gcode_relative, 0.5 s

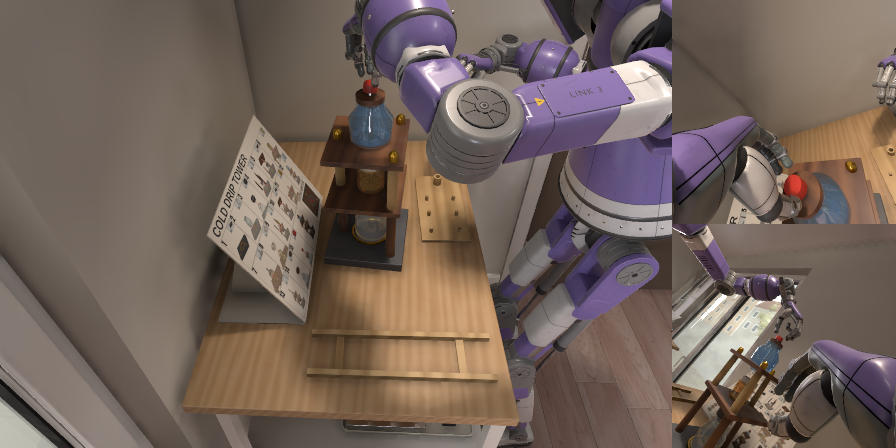R 236 -284 271, 57 53 -62, 45 43 78, 25, tips 15 27 125, 24 67 126, 7 66 125, -10 40 66. L 435 -58 439, 0 0 -100, -38 92 0, 34, tips 15 -23 125, 24 -71 126, 7 -71 126, -10 -40 64. Base. Camera 425 774 827, 8 -73 -68, -100 -6 -5

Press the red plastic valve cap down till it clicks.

T1 G91 G1 X0.0 Y0.0 Z0.0 A0.0 B0.0 C0.0 S24.3
T2 G91 G1 X7.8 Y-21.5 Z-0.4 A0.0 B0.0 C0.0 S33.3
T2 M100 (ring) 0.0 0.1 1.2
